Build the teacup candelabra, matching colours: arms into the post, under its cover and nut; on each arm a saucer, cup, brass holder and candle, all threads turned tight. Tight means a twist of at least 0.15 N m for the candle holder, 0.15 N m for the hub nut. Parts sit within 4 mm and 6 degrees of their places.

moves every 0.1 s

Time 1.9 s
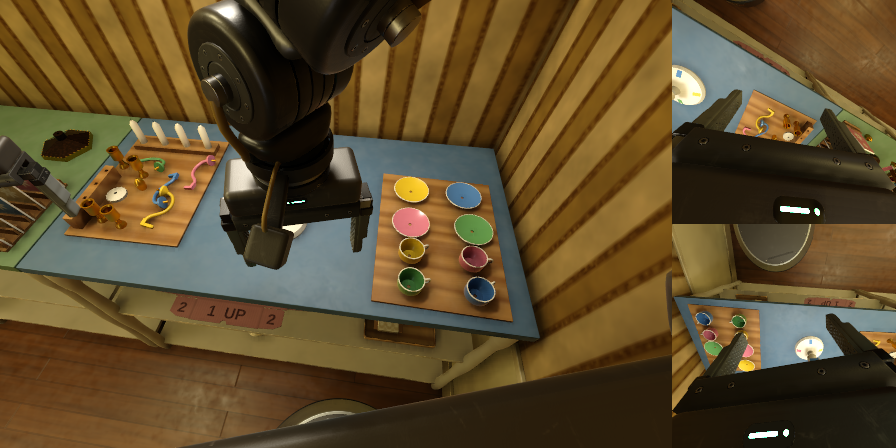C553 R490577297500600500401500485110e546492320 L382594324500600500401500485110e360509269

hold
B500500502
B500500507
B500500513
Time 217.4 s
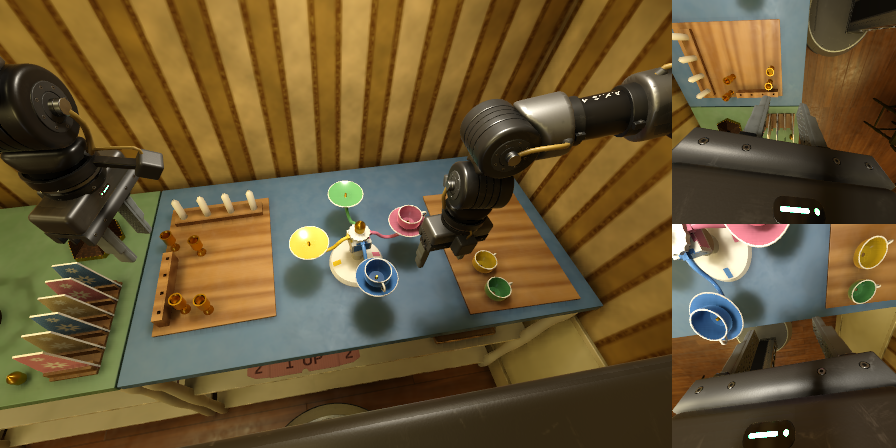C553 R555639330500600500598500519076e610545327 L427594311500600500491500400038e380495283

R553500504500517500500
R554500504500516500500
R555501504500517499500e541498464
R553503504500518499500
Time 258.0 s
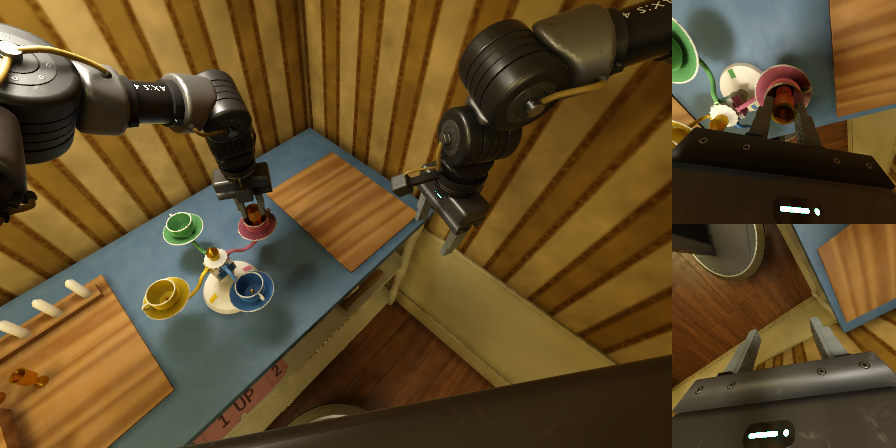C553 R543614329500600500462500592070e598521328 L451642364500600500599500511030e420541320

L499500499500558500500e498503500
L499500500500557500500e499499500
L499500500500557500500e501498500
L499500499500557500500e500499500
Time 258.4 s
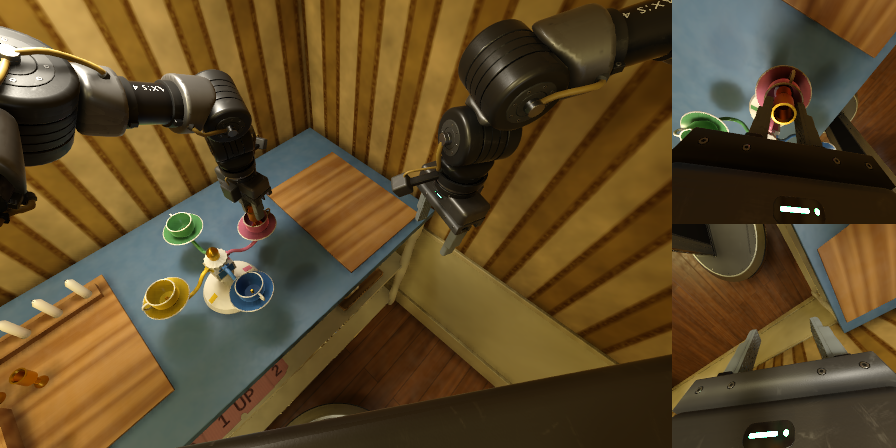C553 R543615329500600500462500592070e598521329 L451643364500600500575500433030e420542320

L499500499500557500500e499501500
L499500500500557500500e500500500
L499500500500557500500e500499500
L499500500501557500500e501500500
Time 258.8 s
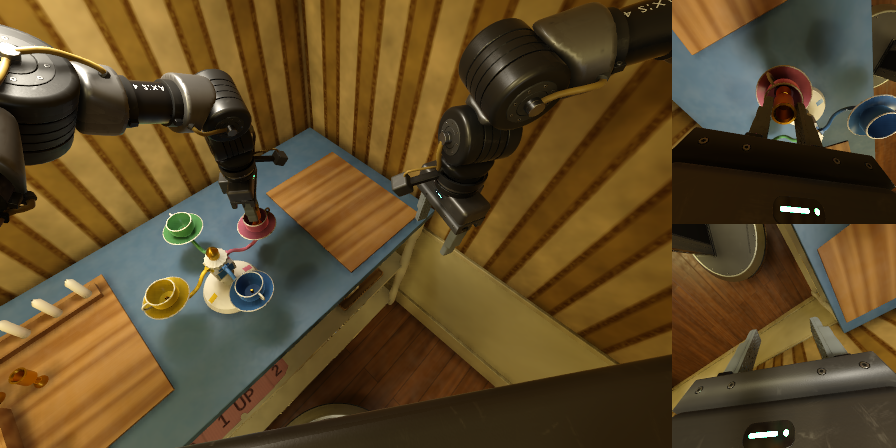C553 R543615329500600500462500592070e598521329 L451643364500600499501499400030e420542320

L499500500501557500500
L499500500501557500500
L500500500501553500500
L500500500500533500500
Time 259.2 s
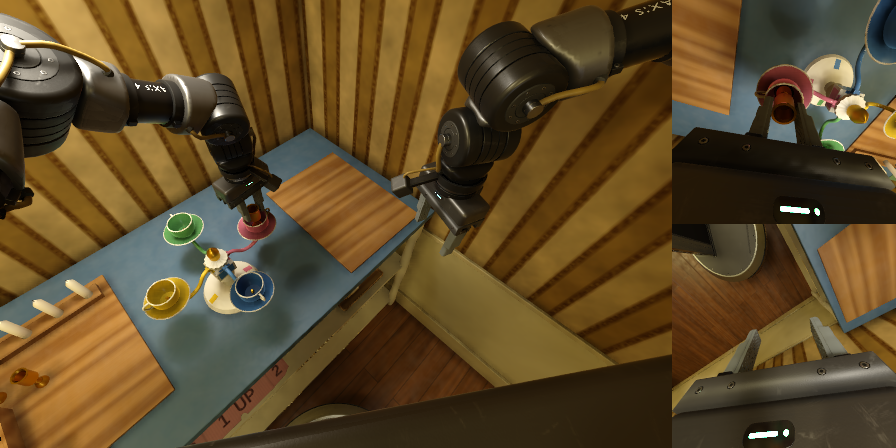C553 R543615329500600500462500592070e598521329 L451643364500600500428500430030e422539320

L500500500500513500500
hold
hold
L500500500500500500510
hold
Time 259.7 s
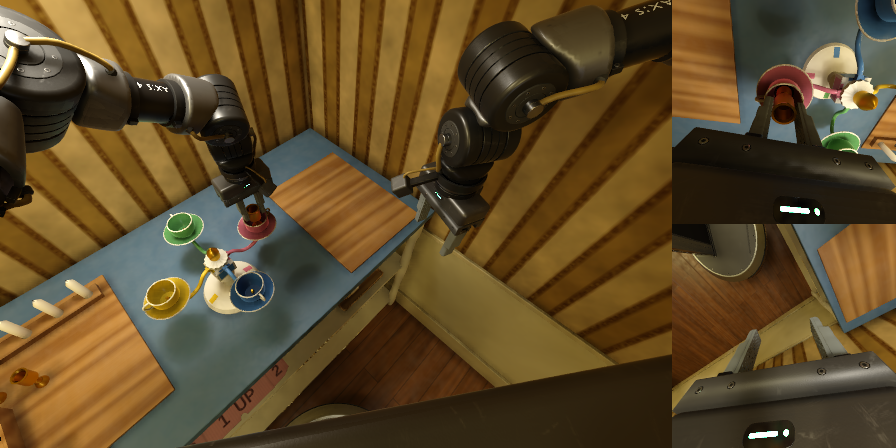C553 R543615329500600500462500592070e598521329 L451643364500600500420500439030e423538320

hold
hold
L500499500500487500500
L500499500500465500500
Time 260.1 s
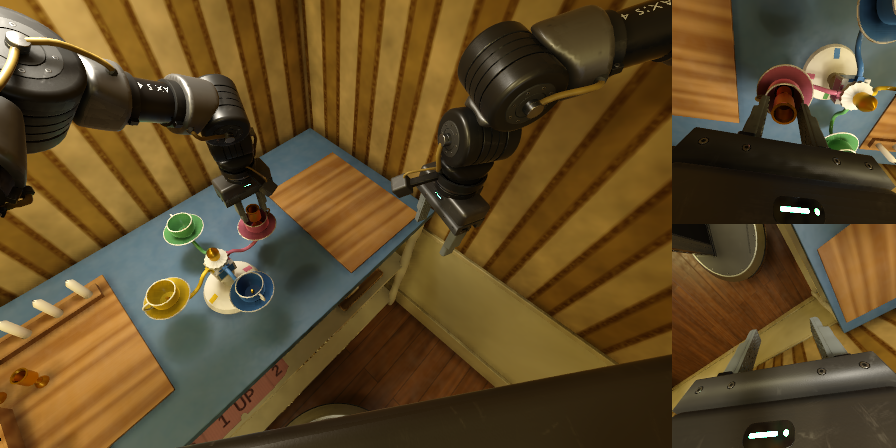C553 R543615329500600500462500592070e598521329 L451643364500600500425500434040e422538320

L499500500500449500500
L499501499500444500500
L500500500500443500500
L500500500500444500500
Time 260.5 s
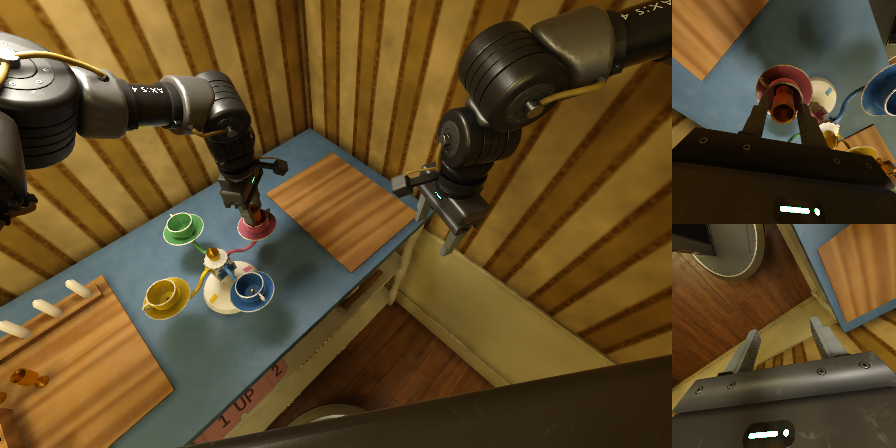C553 R543615329500600500462500592070e599521329 L451643364500600500493500400040e419544320

L501500500500444500500
L500500499500444500500
L500500500500444500500
L500500500500444500500
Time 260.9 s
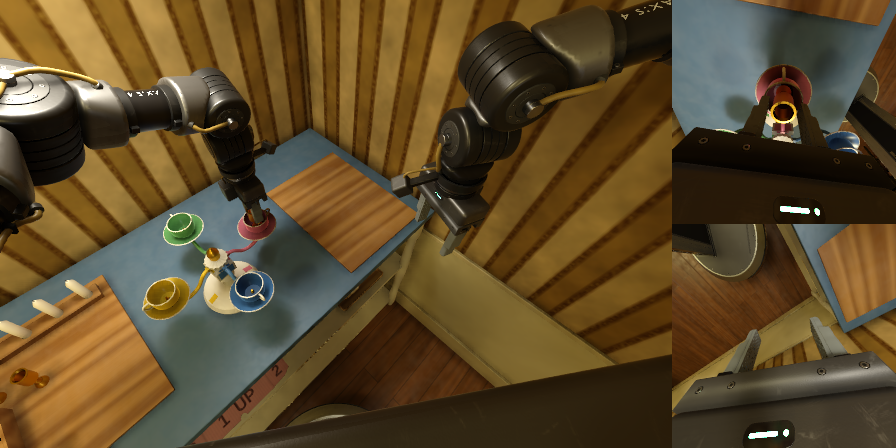C553 R543615329500600500462500592070e598521329 L451643364500600500569500427040e416550319

L500500499500443500500e498506501
L500500500500443500500e500500500
L500500500500443500500e501499501
L500499500500444500500e500501500
